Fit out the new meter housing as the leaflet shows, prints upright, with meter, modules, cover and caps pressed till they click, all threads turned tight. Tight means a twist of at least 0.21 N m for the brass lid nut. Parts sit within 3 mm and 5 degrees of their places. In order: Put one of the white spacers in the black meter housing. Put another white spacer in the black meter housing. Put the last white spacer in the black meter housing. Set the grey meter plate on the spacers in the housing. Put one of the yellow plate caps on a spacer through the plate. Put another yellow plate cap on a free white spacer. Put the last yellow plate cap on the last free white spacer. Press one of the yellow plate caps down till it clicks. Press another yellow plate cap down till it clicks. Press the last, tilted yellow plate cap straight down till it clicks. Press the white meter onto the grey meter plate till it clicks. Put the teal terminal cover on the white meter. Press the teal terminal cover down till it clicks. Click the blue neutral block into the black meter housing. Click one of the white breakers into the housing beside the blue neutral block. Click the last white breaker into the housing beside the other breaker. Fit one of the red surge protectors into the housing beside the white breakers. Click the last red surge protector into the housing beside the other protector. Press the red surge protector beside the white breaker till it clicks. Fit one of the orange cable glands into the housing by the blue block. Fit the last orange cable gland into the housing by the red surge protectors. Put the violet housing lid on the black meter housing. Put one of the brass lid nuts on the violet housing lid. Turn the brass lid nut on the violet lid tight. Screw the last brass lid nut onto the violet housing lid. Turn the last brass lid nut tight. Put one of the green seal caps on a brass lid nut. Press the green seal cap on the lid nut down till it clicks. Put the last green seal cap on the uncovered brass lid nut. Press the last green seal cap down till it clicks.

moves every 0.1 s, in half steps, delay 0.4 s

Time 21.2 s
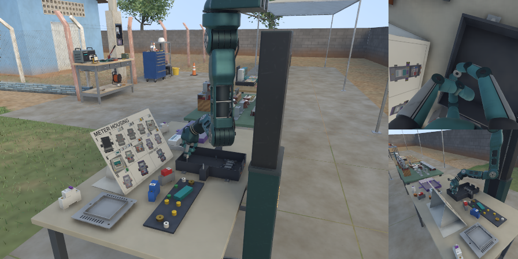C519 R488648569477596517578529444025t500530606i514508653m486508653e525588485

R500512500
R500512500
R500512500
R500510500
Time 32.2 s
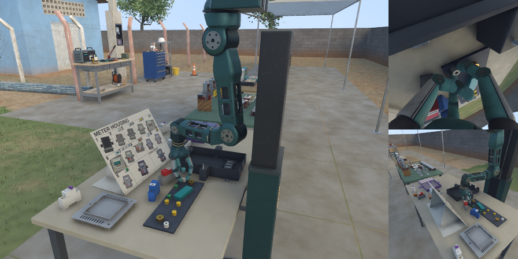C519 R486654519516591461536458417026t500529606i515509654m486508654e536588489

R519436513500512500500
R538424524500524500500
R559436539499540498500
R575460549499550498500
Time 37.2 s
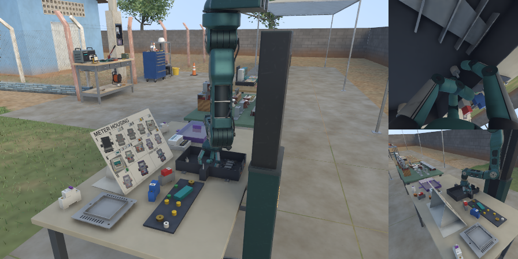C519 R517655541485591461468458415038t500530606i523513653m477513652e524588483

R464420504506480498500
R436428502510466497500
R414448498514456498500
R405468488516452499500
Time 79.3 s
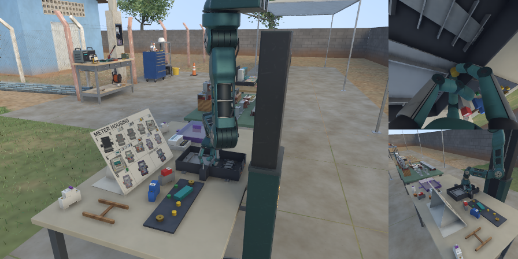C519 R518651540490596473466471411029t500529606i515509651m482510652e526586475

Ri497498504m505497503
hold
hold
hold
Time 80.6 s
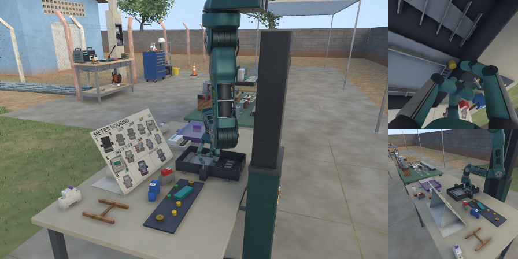C519 R516640540491596473468471410037t500529606i522513652m478513652e528586475

R417482453502464501500
R423494445502464501500
R431498435502464501500
R437500429502464501500
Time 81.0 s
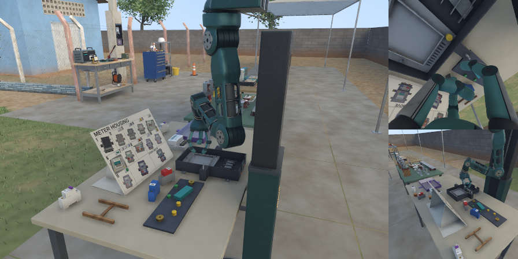C519 R501626535498597474489474404037t500529606i522513652m478513652e535587482

R446500422503464503500
R455502417503464503500
R465502410502466501500
R474502405501466502500
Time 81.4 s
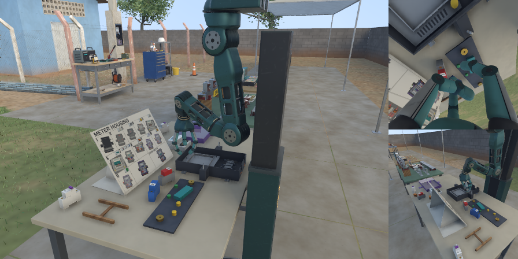C519 R486624523504597477515477404037t500529606i522513652m478513652e540587490

R484506405501464502500
R494512402501464504500
R506526400501464504500
R518542405501466502500
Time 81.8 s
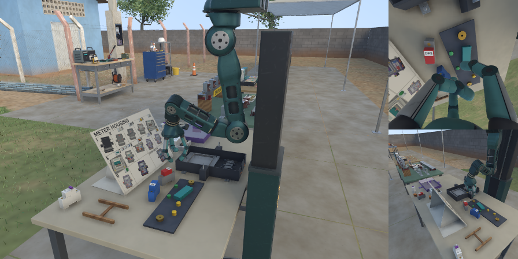C519 R477624504509598482540480410037t500529606i522513652m478513652e541587499

R522568420501470502500
R521588437501476502500
R515582464
R507560488498496501500
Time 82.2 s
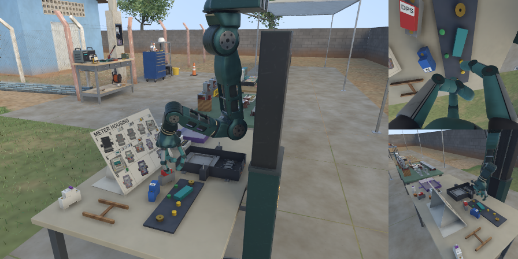C519 R477628484511599487562483424037t500529606i522513652m478513652e538588506

R501538498
R500522500
R500510500
R500504500
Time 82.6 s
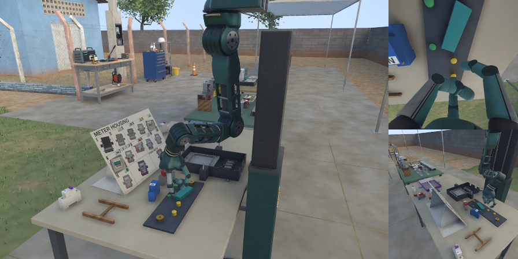C519 R481644473512599490572485433037t500529606i522513652m478513652e537587510

R500502500
hold
hold
hold
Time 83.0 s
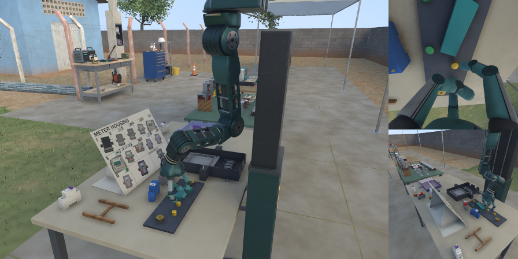C519 R481648473512599489573484433037t500529606i522513652m478513652e537587510

R500504500
R501510502
R501514502
R500518500
R500520500
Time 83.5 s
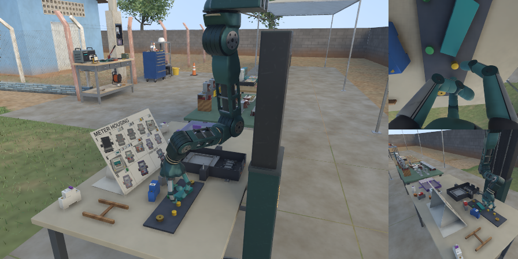C519 R481648473512599489573484433037t500529606i522513652m478513652e537587510

R500520500
R500514500
R498506501
R498502501
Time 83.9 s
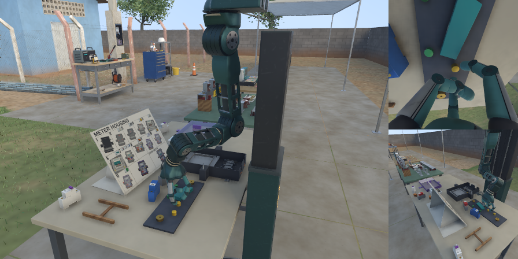C519 R481652473512599489573484433037t500529606i522513652m478513652e537587510

hold
hold
hold
Ri492495500m509495500
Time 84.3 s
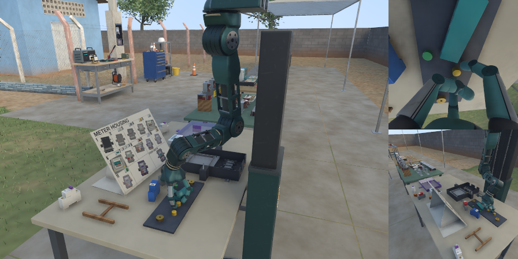C519 R481654473512599489573484433037t500529606i522513652m478513652e537587510

hold
hold
Rm506497499
Ri496498500m507496499
Ri494496499m509495497
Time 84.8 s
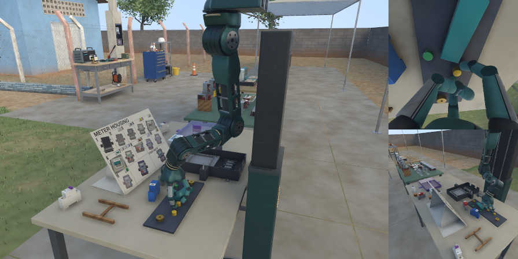C519 R481654473512599489573484433030t500529606i517510652m483510653e537587510

Ri492495499m510494497
Ri490494496m510494495
Ri488493495m510494494
Ri488493493m510494493
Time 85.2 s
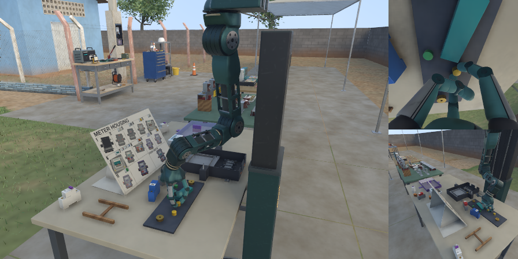C519 R481654473511599489573484433027t500529606i516509654m485508654e537587510

Ri487492491m509495492
R500502500
R500498500i488493491m511494492
R500480500
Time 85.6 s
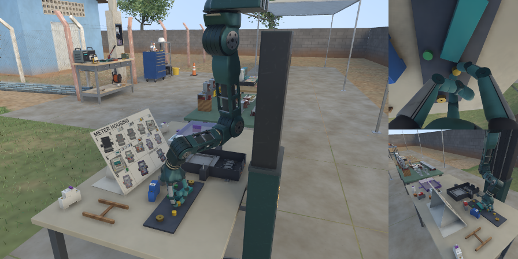C519 R481654473512599489573484433026t500529606i515509654m486508653e537587510

R499460502
R489436512500506500500
R475420528500516500500
R458428556500530500500
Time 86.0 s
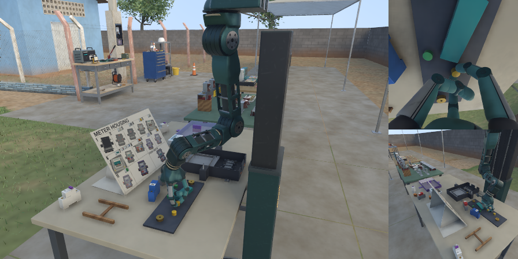C519 R481652473512599489573484433025t500529606i513507651m484509651e537587510

R448446584500542500500
R450468605502548499500
R461486614502548499500
R475498620502548499500
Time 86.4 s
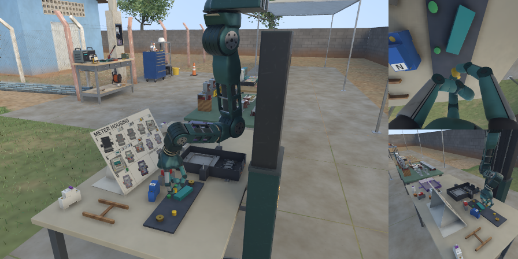C519 R476638480510599487564484425025t500529606i513508650m484509651e538588506

R489502626502548499500
R504502628502548499500
R519502628504548499500
R535500625504548501500
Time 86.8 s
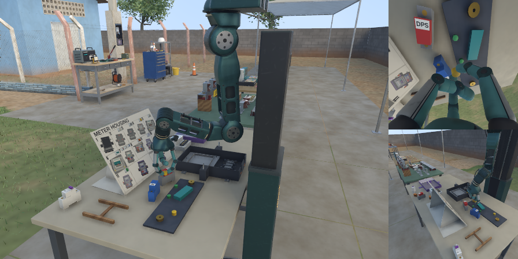C519 R467633503506599484533483407025t500529606i513508650m484509651e534589498

R550502621502546499500
R563502615502544499500
R573502608504544499500
R585502598504544499500
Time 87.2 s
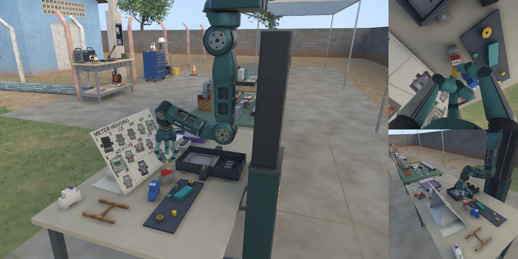C519 R470633531500599483499483401025t500529606i513508650m484509651e528589495

R597500588502542499500
R606500577501540498500
R612502567501540498500
R618504555501540498500
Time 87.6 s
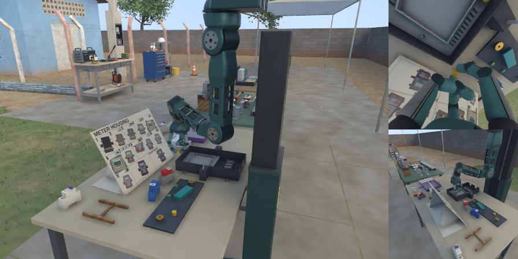C519 R486633554494599484467483407025t500529606i513508650m484509651e524589497

R621510543501540498500
R615526531501536498500
R603544518501532498500
R567550507501520498500
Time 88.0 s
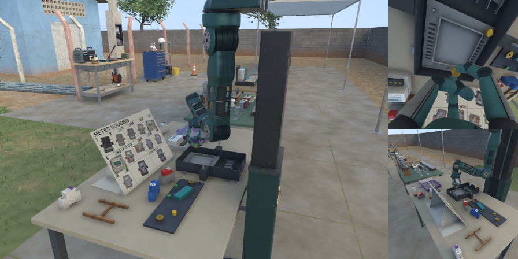C519 R509633569490599487440483421025t500529606i513508650m484509651e522589501

R532548503501508498500
R509536502501502498500
R500522500
R498510499
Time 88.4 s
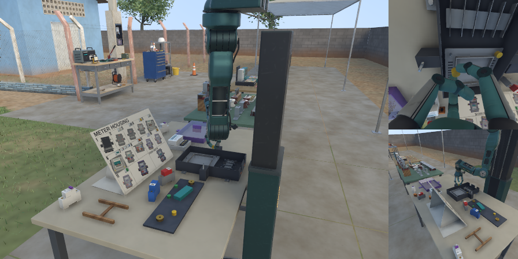C519 R530641574487599489424483437025t500529606i513508650m484509651e523589503

R500506500
hold
hold
hold
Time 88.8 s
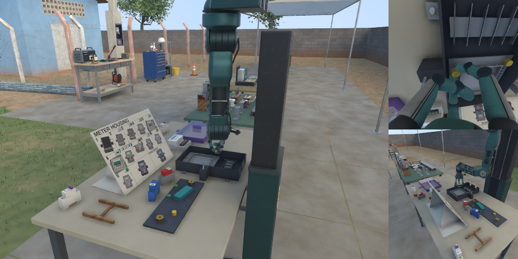C519 R531646574488599490424484437025t500529606i513508650m484509651e523589503

R499500498
R501502496
R501506496
R501508498
R501510498
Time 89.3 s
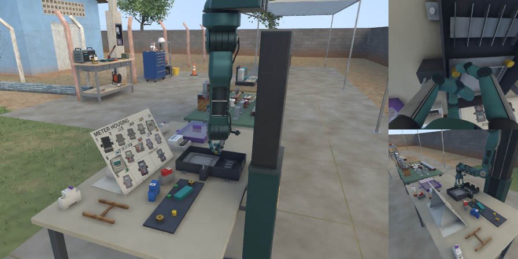C519 R531646574488599490424484437025t500529606i513508650m484509651e523589503

R500512500
R500512500
R500510500
R499512498
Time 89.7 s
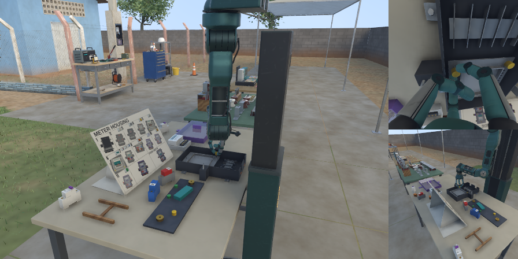C519 R532648573488599490424484437025t500529606i513508650m484509651e523589502

hold
R499508498
hold
hold
